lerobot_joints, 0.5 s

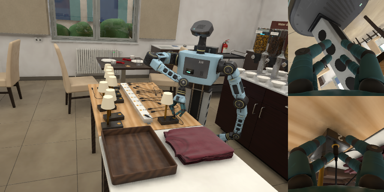R joints 97 15 -114 109 66 -70 16, 432 3 853, 36 1 -93, 7 100 3, 38, tips 19 -28 131, 19 27 131, -19 12 124, -19 -12 124. L joints -6 34 -97 34 7 50 -146, -26 224 477, -10 -77 -63, 66 -53 53, 17, tips 19 17 131, 19 -17 131, -19 -16 131, -19 17 131. Torso joints 670. Base. Camera 1684 435 1465, -82 -46 -36, -51 86 7
{"right_j1.pos": 96.5, "right_j2.pos": 14.7, "right_j3.pos": -113.8, "right_j4.pos": 109.3, "right_j5.pos": 66.3, "right_j6.pos": -69.5, "right_j7.pos": 16.4, "right_grip.pos": 34, "right_thumb_x.pos": 18.6, "right_thumb_y.pos": -27.5, "right_thumb_z.pos": 130.9, "right_index_x.pos": 18.6, "right_index_y.pos": 26.6, "right_index_z.pos": 131.5, "right_middle_x.pos": -18.6, "right_middle_y.pos": 12.3, "right_middle_z.pos": 124.3, "right_ring_x.pos": -18.6, "right_ring_y.pos": -11.9, "right_ring_z.pos": 124.2, "left_j1.pos": -5.5, "left_j2.pos": 33.7, "left_j3.pos": -97.4, "left_j4.pos": 33.9, "left_j5.pos": 6.8, "left_j6.pos": 50.1, "left_j7.pos": -146.1, "left_grip.pos": 15, "left_thumb_x.pos": 18.6, "left_thumb_y.pos": 16.8, "left_thumb_z.pos": 131.2, "left_index_x.pos": 18.6, "left_index_y.pos": -16.6, "left_index_z.pos": 131.1, "left_middle_x.pos": -18.6, "left_middle_y.pos": -16.4, "left_middle_z.pos": 131.0, "left_ring_x.pos": -18.6, "left_ring_y.pos": 16.7, "left_ring_z.pos": 131.1, "t1.pos": 669.9, "forward.pos": 0.0, "left.pos": 0.0, "turn_left.pos": 0.0}

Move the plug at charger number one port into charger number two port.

{"right_j1.pos": 99.1, "right_j2.pos": 15.8, "right_j3.pos": -111.4, "right_j4.pos": 112.4, "right_j5.pos": 69.1, "right_j6.pos": -72.0, "right_j7.pos": 16.6, "right_grip.pos": 34, "right_thumb_x.pos": 18.6, "right_thumb_y.pos": -27.3, "right_thumb_z.pos": 131.0, "right_index_x.pos": 18.6, "right_index_y.pos": 26.8, "right_index_z.pos": 131.4, "right_middle_x.pos": -18.6, "right_middle_y.pos": 26.8, "right_middle_z.pos": 131.2, "right_ring_x.pos": -18.6, "right_ring_y.pos": -26.6, "right_ring_z.pos": 131.0, "left_j1.pos": -5.5, "left_j2.pos": 33.7, "left_j3.pos": -97.4, "left_j4.pos": 34.0, "left_j5.pos": 6.8, "left_j6.pos": 50.0, "left_j7.pos": -146.1, "left_grip.pos": 16, "left_thumb_x.pos": 18.6, "left_thumb_y.pos": 16.4, "left_thumb_z.pos": 130.7, "left_index_x.pos": 18.6, "left_index_y.pos": -17.2, "left_index_z.pos": 130.6, "left_middle_x.pos": -18.6, "left_middle_y.pos": -16.8, "left_middle_z.pos": 131.1, "left_ring_x.pos": -18.6, "left_ring_y.pos": 16.5, "left_ring_z.pos": 131.1, "t1.pos": 669.9, "forward.pos": 0.1, "left.pos": 0.1, "turn_left.pos": 0.0}
